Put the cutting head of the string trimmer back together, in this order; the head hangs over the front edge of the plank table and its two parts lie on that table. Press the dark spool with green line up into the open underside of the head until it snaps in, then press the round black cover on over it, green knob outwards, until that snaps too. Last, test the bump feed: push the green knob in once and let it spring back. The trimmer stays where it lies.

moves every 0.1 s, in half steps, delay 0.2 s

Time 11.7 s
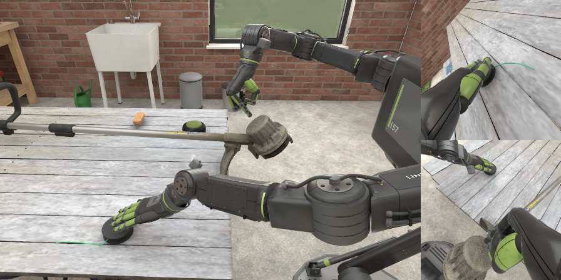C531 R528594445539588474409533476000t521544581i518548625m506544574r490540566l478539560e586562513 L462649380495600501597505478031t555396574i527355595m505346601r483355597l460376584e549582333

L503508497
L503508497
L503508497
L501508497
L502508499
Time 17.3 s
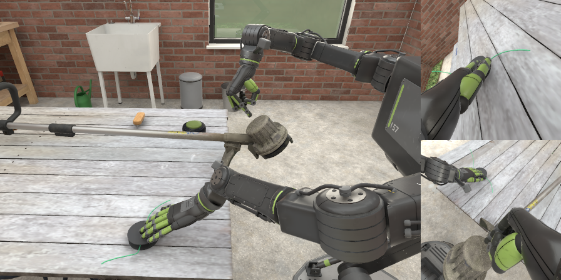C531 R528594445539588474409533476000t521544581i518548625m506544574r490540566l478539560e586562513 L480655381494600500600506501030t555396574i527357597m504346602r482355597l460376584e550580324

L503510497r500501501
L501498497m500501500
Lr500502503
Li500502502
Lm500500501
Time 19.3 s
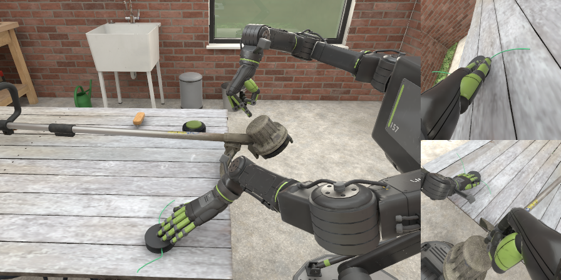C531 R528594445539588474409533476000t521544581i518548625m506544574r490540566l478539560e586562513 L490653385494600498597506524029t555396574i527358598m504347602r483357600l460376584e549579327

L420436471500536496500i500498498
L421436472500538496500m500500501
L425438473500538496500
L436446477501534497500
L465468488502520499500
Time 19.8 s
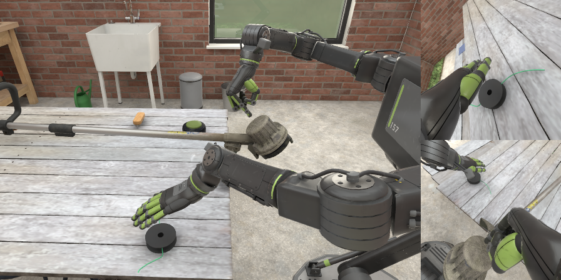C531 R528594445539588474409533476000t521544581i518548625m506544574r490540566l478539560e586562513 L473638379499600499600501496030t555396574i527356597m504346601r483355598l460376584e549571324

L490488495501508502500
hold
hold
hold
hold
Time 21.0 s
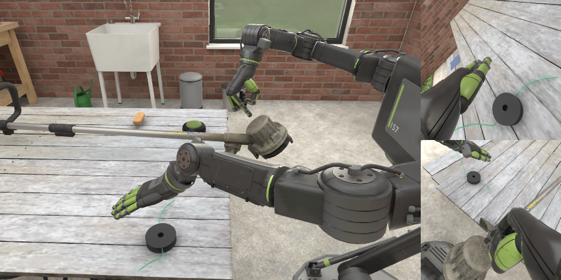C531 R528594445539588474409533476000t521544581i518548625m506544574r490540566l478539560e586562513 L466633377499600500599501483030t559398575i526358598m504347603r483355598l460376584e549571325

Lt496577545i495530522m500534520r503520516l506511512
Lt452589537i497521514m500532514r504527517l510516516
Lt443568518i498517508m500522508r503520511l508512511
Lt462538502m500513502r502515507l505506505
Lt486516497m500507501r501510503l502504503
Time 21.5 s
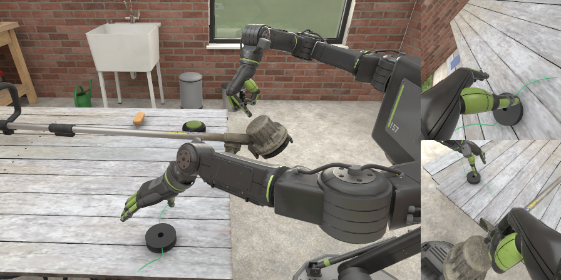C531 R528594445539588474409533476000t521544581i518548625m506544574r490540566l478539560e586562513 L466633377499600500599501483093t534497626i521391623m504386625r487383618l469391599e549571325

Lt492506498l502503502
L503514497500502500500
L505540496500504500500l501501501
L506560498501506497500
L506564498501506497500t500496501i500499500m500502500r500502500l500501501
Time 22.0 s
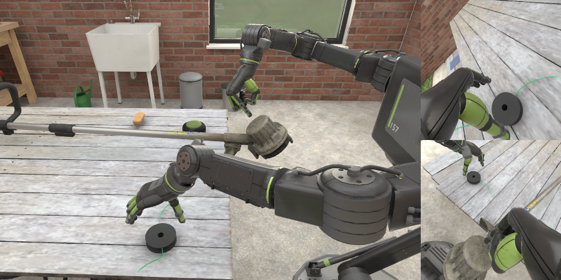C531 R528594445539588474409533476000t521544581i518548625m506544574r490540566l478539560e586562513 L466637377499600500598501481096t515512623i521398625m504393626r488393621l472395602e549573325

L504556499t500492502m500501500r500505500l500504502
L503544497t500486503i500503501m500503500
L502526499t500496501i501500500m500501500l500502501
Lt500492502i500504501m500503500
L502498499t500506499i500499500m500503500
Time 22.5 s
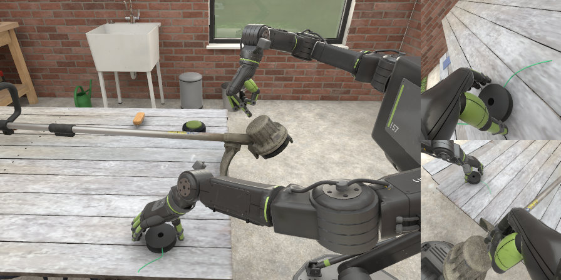C531 R528594445539588474409533476000t521544581i518548625m506544574r490540566l478539560e586562513 L467651377501600500598499479089t515502625i521399626m504396626r488398621l472399604e550580328

Lt500498500i500499500m500501500r500503500l500502501
Lt500502499i500498499m500505500r500506500l500499500
Lt500500499i500500499r500506500l500499500
Lt500500499i500502499m500504500r500506500l501500500
Lt500498499i500503499m500505500r500506500l500502501
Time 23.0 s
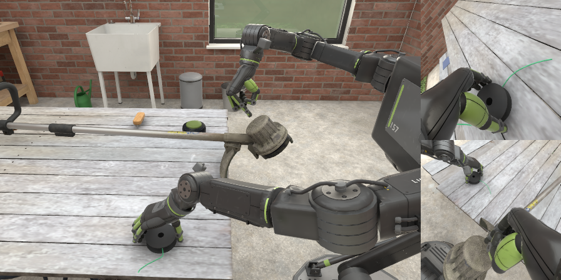C531 R528594445539588474409533476000t521544581i518548625m506544574r490540566l478539560e586562513 L467651377501600500598499479086t515502625i521401626m504401625r488404621l472399604e550581328

Lt500497500i500504500r500506500l500504502
Lt500496500i500505500m500505500r500506500l500505502
Lt500495500i500506500m500505500r500506500l500505502
Li500505500m500505500r500506500l500505502
Lt500496500i500505500m500505500r500505500l499506501
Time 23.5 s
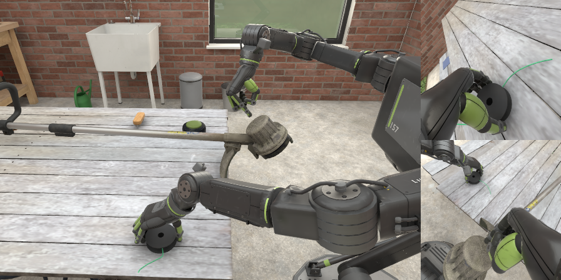C531 R528594445539588474409533476000t521544581i518548625m506544574r490540566l478539560e586562513 L467651377501600500598499479075t515498625i521408625m504408625r488413621l473408608e550581328

Lt499501500i500506500m500505500r500500501l500504500
Li500501500m500505500l500503500
Li500499500m500505500r500499500l499499499
Lm500505500l499497498
Lt500490500i500506500m500502499r500501500l499499498
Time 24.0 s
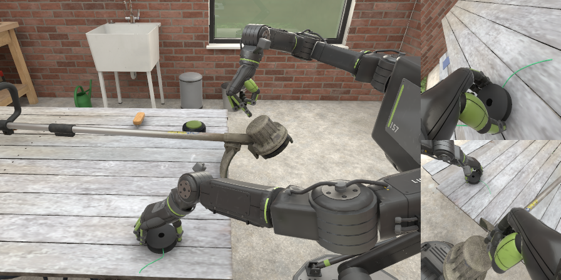C531 R528594445539588474409533476000t521544581i518548625m506544574r490540566l478539560e586562513 L467651377501600500598499479070t515499624i521411625m504415626r488415622l473418611e550581328

Lt501475499i500514500m500504499r500503500
Lt502462496i500519499m500508499r500505500
L504492499t502464495i499519498m500511498
L504486499t502464494i499522498m500514498r500505499l500503500
L501474497r500506499
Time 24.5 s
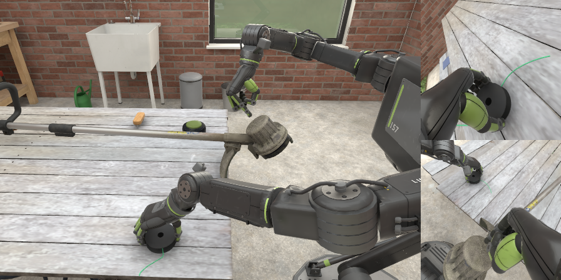C531 R528594445539588474409533476000t521544581i518548625m506544574r490540566l478539560e586562513 L467650377501600500598499479063t515493625i522414625m504416625r487416622l472417609e550580328

L501464497
L501468497
L504484499
hold
hold
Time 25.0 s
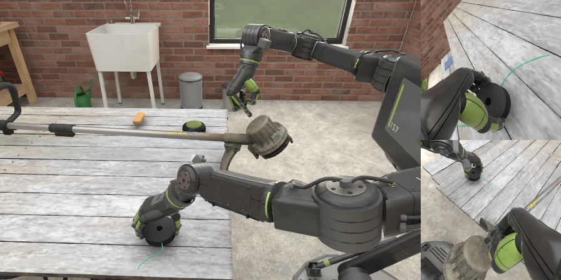C531 R528594445539588474409533476000t521544581i518548625m506544574r490540566l478539560e586562513 L467644377500600500598500479062t516493624i522416625m504417624r487417621l473420609e549577326

L501494497
L501470497502498499500t500464494i498520498r501505500
L506442498506494498500
L532430499518486491500
L561436498530480484500
L587452497539478479500
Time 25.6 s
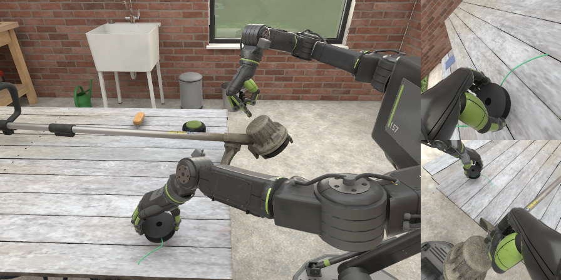C531 R528594445539588474409533476000t521544581i518548625m506544574r490540566l478539560e586562513 L468637377502600503598499482062t516493624i521415625m503417624r487417622l473420609e550572321

L604470499542478475500
L611484500543478473500
L615492503545480472500
L615500503544482470500
L615506503544486468500t499464494
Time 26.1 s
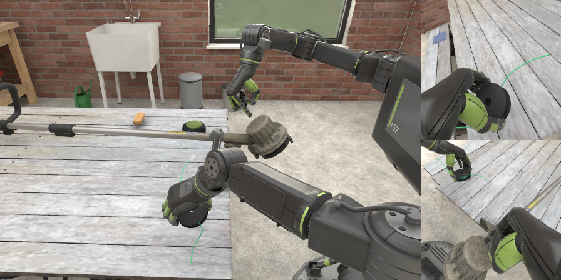C531 R528594445539588474409533476000t521544581i518548625m506544574r490540566l478539560e586562513 L493627378516590540598483499062t516493624i521415625m503417624r487417622l473420609e559572298

L612510507544486468500
L608512508543488466500
L602516508543490466500e550528457
L595520508542492465500
L590524511542494465500
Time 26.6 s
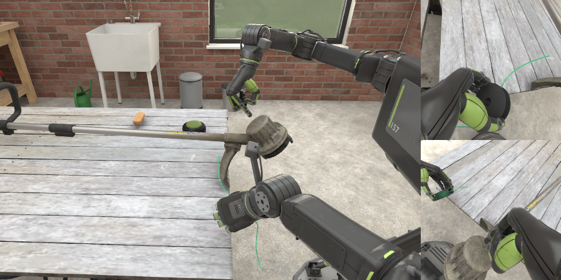C531 R528594445539588474409533476000t521544581i518548625m506544574r490540566l478539560e586562513 L522628381530561574590456500062t515493624i521416625m503417624r487417622l473420609e574580281

L582526513540496465500
L575528516540496463500
L571530518539496462500
L563530519540498463500
L557530521540500463500
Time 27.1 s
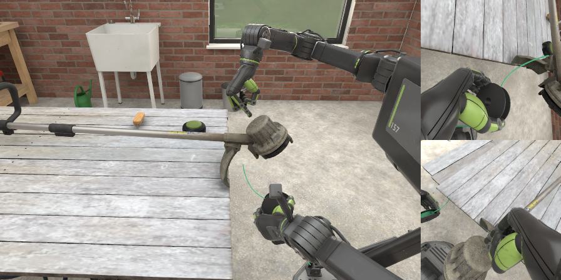C531 R528594444539588474409533476000t521544581i518548625m506544574r490540566l478539560e586562513 L545634386539518590571432483062t514493624i521416625m503417624r487417622l473420609e585592276

L552528525540500463500
L549528528538500464500
L546526530538500464500m502512499
L543524535540500463500
L538522539540500463500
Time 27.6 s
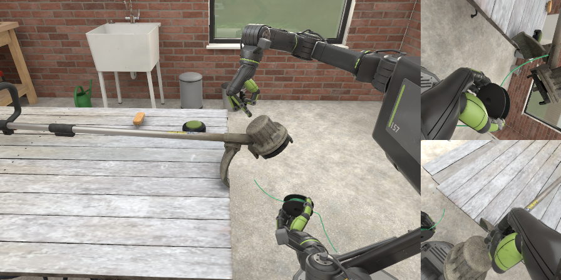C531 R528594444539588474409533476000t521544581i518548625m506544574r490540566l478539560e586562513 L559640392537472589546423457062t514493624i521416625m503417624r487417622l473420609e597613282

L534518543540500463500e533568558
L531516548537498462500
L528512551537498462500
L527508554537496462500
L525504555535496463500
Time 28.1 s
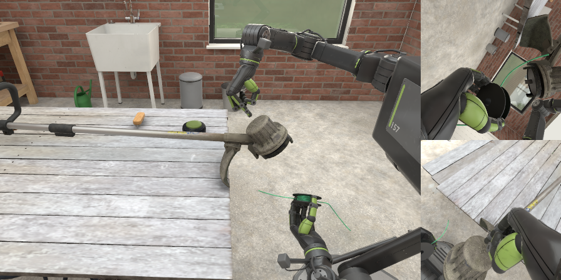C531 R528594445539588474409533476000t521544581i518548625m506544574r490540566l478539560e586562513 L568645404517429569518434427062t514493624i521415625m504417624r487417622l473420609e607632298

L525498559534496461500
L523494560534494461500
L522488562534492459500
L521484560531492458500e545524577
L519478561531492458500
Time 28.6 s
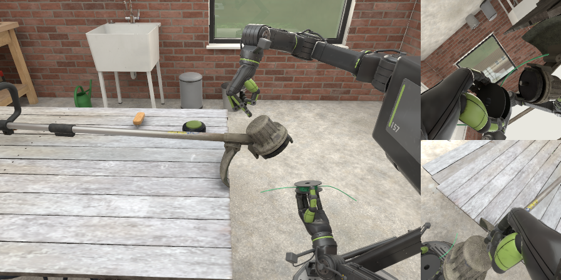C531 R528594445539588474409533476000t521544581i518548625m506544574r490540566l478539560e586562513 L573644417487411545504455411062t514493624i521415625m504417624r487417622l473420609e619643320

L517474562531492458500
L513468557527494460500
L509468552524494461500
L508472544519496467500
L507480534514498475500
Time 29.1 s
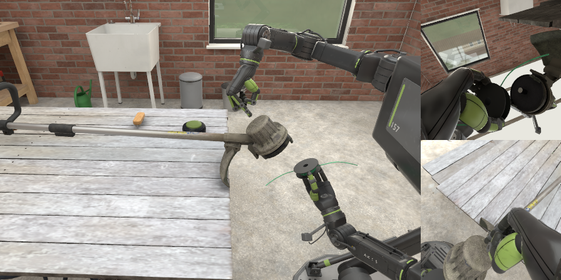C531 R528594445539588474409533476000t521544581i518548625m506544574r490540566l478539560e586562513 L575638433451415518498480402062t514493624i521415625m504417624r487417622l473420609e633646339

L505490518506498487500
L501496504502500495500
hold
hold
hold
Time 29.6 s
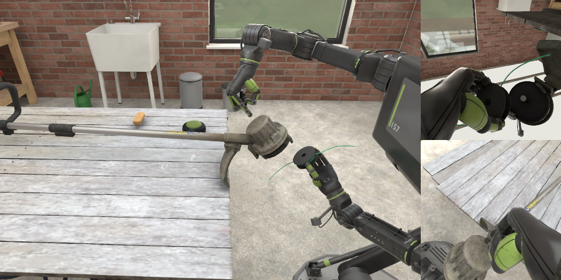C531 R528594445539588474409533476000t521544581i518548625m506544574r490540566l478539560e586562513 L576635438438422510498490401062t514493624i521415625m504417624r487417622l473420609e637645345

hold
L500498500
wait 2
L499498498
Lt501464494i498521498m501511500r502506499
hold
R501500497 L490500497499500503500
R505506496 L471502496497504508500
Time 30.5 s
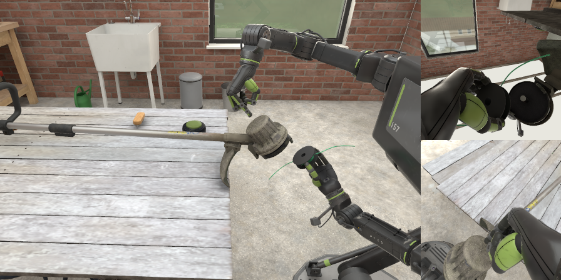C531 R528594445539588474409533476000t521544581i518548625m506544574r490540566l478539560e586562513 L576635439438422510497489401062t515493624i521415625m504417625r488417622l473420609e637645345

R507512495 L450506493494506511500
R505514496 L437506492490508514500
R505514496 L436500495492506512500e427502489
R507512495501502502500 L445490497496504506500
R509510496 L460482501
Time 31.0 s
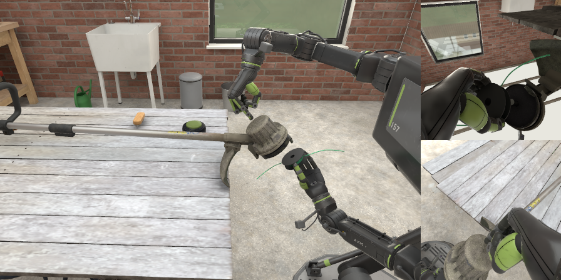C531 R530597444539588474409533477000t521544581i518548625m506544574r490540566l478539560e587563514 L563636438447417517494483402062t515493624i521416625m504417625r488417622l473420609e623646343

R507508497 L472478500
R506506498 L485482499
R503502497
hold
R501498497
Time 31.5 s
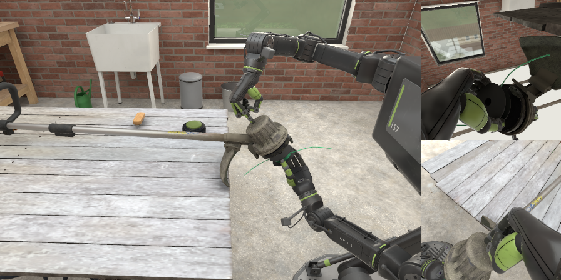C531 R531599444538589473408532478000t521544581i518548625m506544574r490540566l478539560e588564515 L556633438447417518493483402062t515493624i521416625m504417625r488417622l473420609e618646343

hold
R504500499
R506504498
R507506497
R509506496
R509506496 Lt502464494r500505499
R509506496
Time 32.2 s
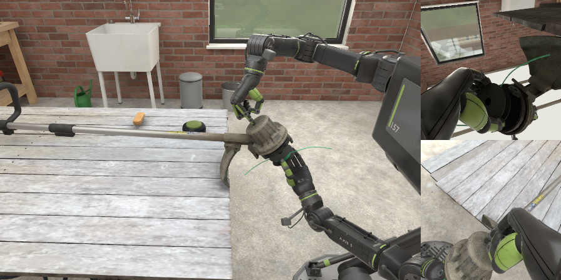C531 R532601444537589473408532478000t521544581i518548625m506544574r490540566l478539560e589565515 L556633438447417518493483402062t515493624i521416625m504417625r488417622l473420609e618646343

R501498497
hold
hold
Ri499500500
hold
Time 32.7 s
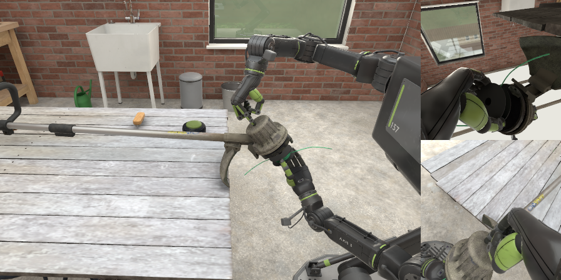C531 R532601444538589473408532477000t521544581i517548625m506544574r490540566l478539560e589565515 L556633438447417518493483402062t515493624i521415625m504417625r488417621l473420609e618646343

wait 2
L499496498
L497494499
L496492500
L497492499
L497492499
L497494499
L497494499
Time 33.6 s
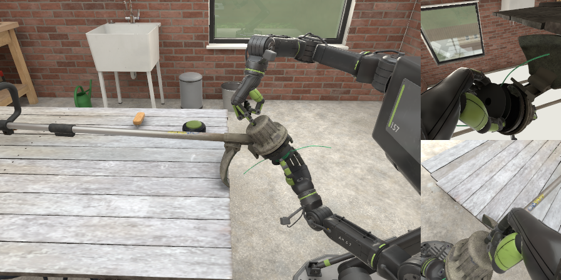C531 R532601444538589474408532477000t521544581i517548625m506544574r490540566l478539560e589565515 L555632438447417518493483402062t515493624i521415625m504417625r488417621l473420609e617646343

L497494499
L497492499
L501498497
hold
hold
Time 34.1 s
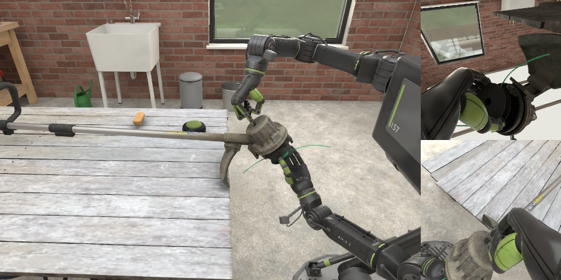C531 R532601444538589473408532477000t521544581i517548625m506544574r490540566l478539560e589565515 L555631438447417518493483402062t516493624i521415625m504417625r488417621l473420609e617645343

Lt500464494i498521497m502510500r501506499
hold
Ri500499500
L502496499
L501494502504504500500
L500490504508508499500
L501488504
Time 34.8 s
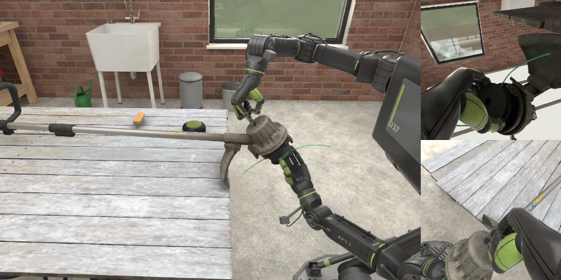C531 R532601444538589474408532477000t521544581i517548625m506544574r490540566l478539560e589565515 L555631439447417518492484402062t515493624i521416625m505417625r488417621l473420609e617645343

L501488504
L502486506
L503492503502500499500
L505492502504498494500
L503492501505494492500e512500508
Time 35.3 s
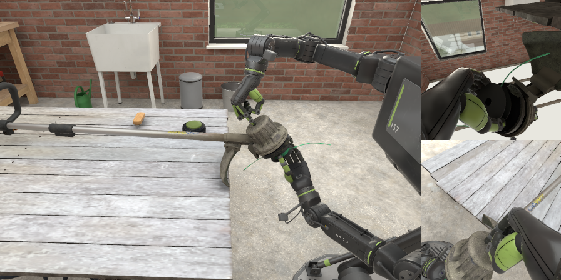C531 R532601444538589474408532477000t521544581i517547624m506544574r490540566l478539560e589565515 L555630440447417517490487401062t516493624i521416625m505418625r488417621l473420609e616645345

L500490500506494489500e510500509
L498488501506494489500e510500509
L496488500e503500507
L495490498501498497500e494500500
L497492497t499464494i498520498m501509500e490500497
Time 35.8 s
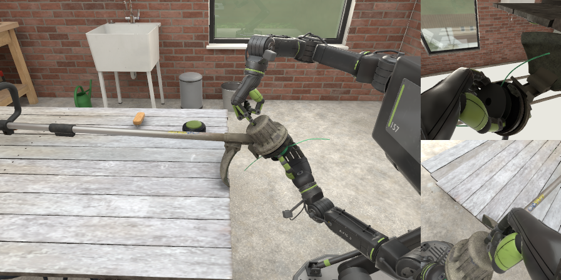C531 R532601444538589473408532477000t521544581i517547624m506544574r490540566l478539560e589565515 L554628440439421510494492401062t516493624i521416625m505418625r488417621l473420609e618645347

L499494498
hold
hold
L501498497500498500500
L501498497492490501500e509502501
L501498497484480502500e519502499
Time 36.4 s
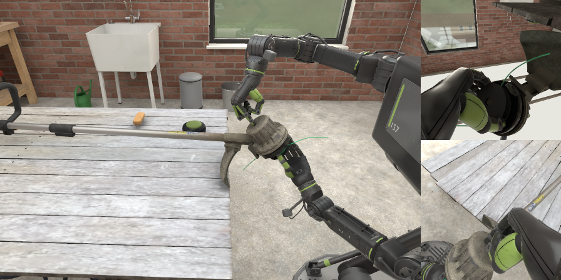C531 R532601444538589474408532477000t521544581i517547624m506544574r490540566l478539560e589565515 L553627440439422510494492400062t516493624i521416625m505418625r488417621l473420609e617645346

L501496497480476503500
L501496497480478503500e526502505
R504500499 L497492497488486502500
R506502498 L495488498496494501500e496500501
R507506497 L491484499500496500500e488498502
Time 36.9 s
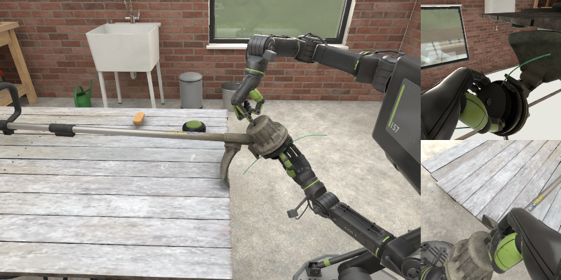C531 R532601444538589473408532477000t521544581i517547624m506544574r490540566l478539560e589565515 L553627440439422511512477403062t515493624i521416625m505418625r488417621l473420609e623646347

R509508496 L492482501e486498503
R511510496 L487478501503498501500e488498507
R513514495 L485474501e486498508
R513514495 Lt503463494i500519498m500510499r500505500e488498509
R513514495
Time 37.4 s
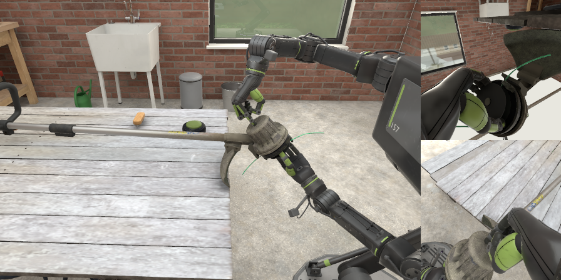C531 R532601444536589473408531478000t521544581i517548624m506544574r490540566l478539560e589565516 L552626440439422511514476404062t515494624i521417625m505418624r488418621l473420609e620646346

hold
hold
R510512494 L489478500t501471497i499514499m500507500
R507508495 L491482499t500490500i500505500m500503500r500501500e489498504
R505506496 L495486498t500501500i500499500m500499500r500499500l500499500e485498501
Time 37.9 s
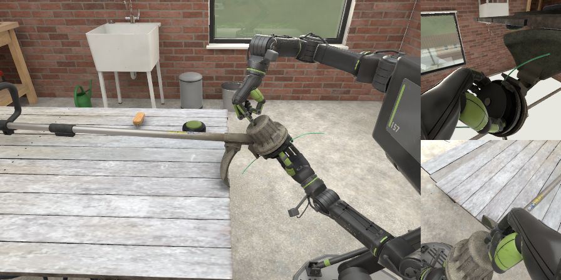C531 R532601444536589473407531478000t521544581i517548625m506544574r490540566l478539560e590565516 L552626440439422511514476404061t516494624i521417625m505418624r488419621l473420609e620646346

R502502495 L497488497503498501500t499503500i500497500m500497500r500496500l500496500e487500501
R497496497 L497490497t499504500i500495500m500494500r500495500l500494500e493500503
R490488497 L499492496t499514500i500482500m500482501r500484500l500484496e495500504
R487482499 Lt499519498i500478499m500471501r500481500l500481494
R485480499 L497494499t499512498i499483497m499470499
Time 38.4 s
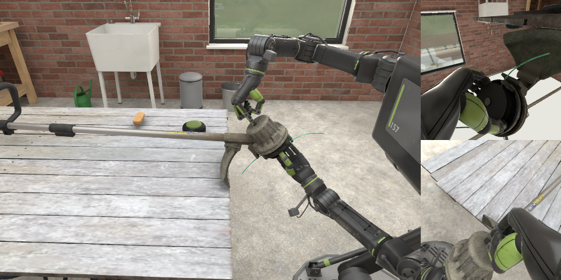C531 R532600444538589473408532478000t521544581i517547624m506544574r490540566l478539560e588565515 L552626440439422510514476404070t516499624i521413625m505416623r488414622l472415609e619645346

R485480501 Lt500503499i500494498m499484499r500492500
R487482501 L502500499i500500501m500500501r500495500l500497498
R491488499 L512510498m500507502
L520520497
L524526495
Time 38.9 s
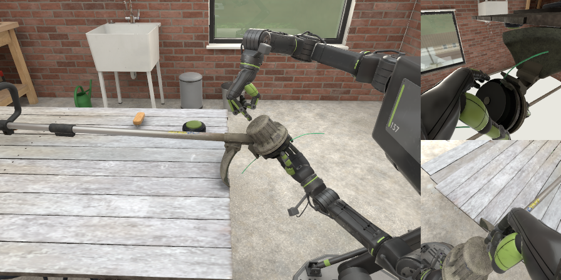C531 R528596444538589473408532477000t521544581i517547624m506544574r490540566l478539560e586563513 L552625440439421509515477404096t516513622i521392623m504389624r487394622l472397603e619645346

L524526495
L524524495m500501500
L522522496
L514514497
hold
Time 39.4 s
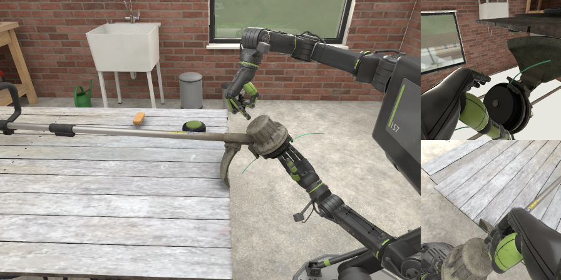C531 R527596444538589473408532477000t521544581i517547624m506544574r490540566l478539560e586563513 L558632440439421509515477404096t516513622i521395625m504393625r487393622l473398604e622646345

hold
hold
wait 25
Lt500499501
Lt512492503i501493497m500498500
Lt545464498i502486493m500487498r499493498l499497499
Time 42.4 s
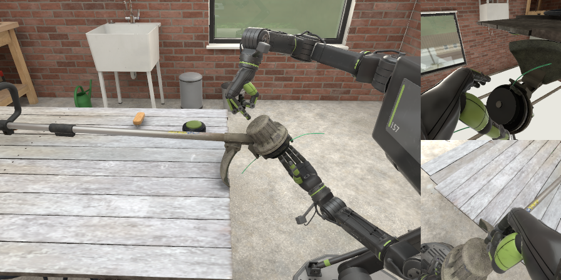C531 R527596444538589473408532477000t521544581i517547624m506544574r490540566l478539560e586563513 L559634439439421509515477404096t516513623i521395625m504394625r487393622l472397603e622646345

Lt559434481i504470482m500477494r498484493l495492495
Lt541414461i505467476m500465485r496470483l491487489
Lt500419454i503477482m501471484l491487488
Lt480449470m501482488r497481484l493489488
Lt482479489m500492492r499492492
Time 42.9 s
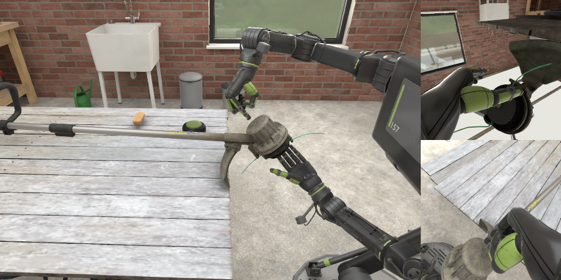C531 R527596444538589473408532477000t521544581i517547624m506544574r490540566l478539560e586563513 L559634439439421509515477404056t581434596i526364605m504361615r484369610l466387596e622646345

Lt495498501i497508508m500502501
Lt495512509i492535524m499541520r500519514l499502501
Lt488525513i491568527m500586505r503565519l504536516
Lt476538507i495575515m502594468r506595488l513572500
Lt467543495i499556501m502558448r507575453l516572468
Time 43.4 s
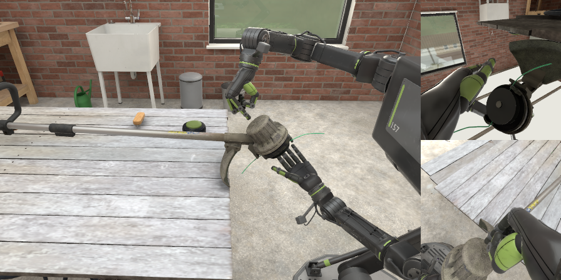C531 R527596444538589473408532477000t521544581i517547624m506544574r490540566l478539560e586563513 L559634439439421509515477404012t558406584i520382618m504377624r483370610l461383592e622646345

Lt475531491m502519463r503535454l506541456
Lt487516494
Lt494505498i501505499m500501496r500501493l503500493
R500498500 L504502499501500502500t498502499i500502500r500500495l501499497
R487492516503504503500 L514516497497506508500i500502499
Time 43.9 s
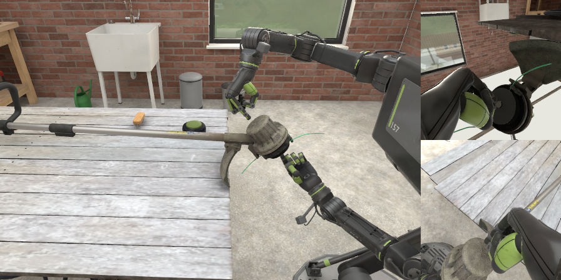C531 R527596444538589473408532477000t521544581i517547624m506544574r490540566l478539560e586563513 L559634439439421509515477404000t523454581i517450625m506457576r490460571l477462562e622646345

R469488537506510504500 L526532494490516514500t499501499
R452486559509516507500 L531550480483520522500
R441490574512520510500 L529560465477522528500
R437500586515524511500i500501500 L521554454471520535500
R437510593517524511500 L510538449467516538500
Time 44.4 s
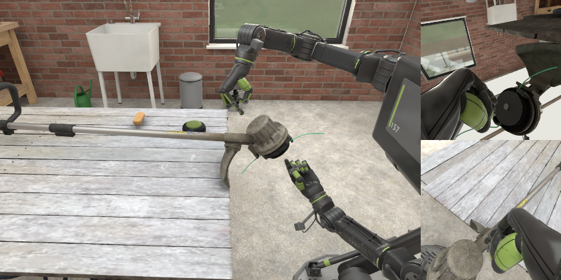C531 R519594454532591475405530487000t521544581i517547624m506544574r490540566l478539560e586562513 L565642437451416523507470405000t521456580i517452624m506457574r490460566l478461560e615645337

R438518596517524511500i500501500e505498502 L497520448467512538500e462482429
R442526595516526513500e505500502 L484504448468510540500e469480430
R444532594516526513500e503506503 L474490450466508541500e473476429
R447538595516526513500 L469482448464508540500e470468428
R448540593516524513500 L465472447465506537500
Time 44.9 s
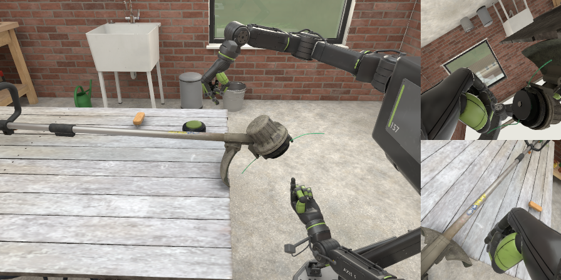C531 R502599480518597482403520513000t521544581i517548624m506544574r490540566l478539560e587563514 L566649425485417554510445417000t521456580i517452624m506457574r490460566l478461560e605640317

R448544595518524513500 L461466449463504538500
R451550590518524513500 L461460453463504538500
R453560584516526513500 L459454454463504538500
R461570571513522512500 L458448456463504538500
R469574555511516511500 L459444460463506538500
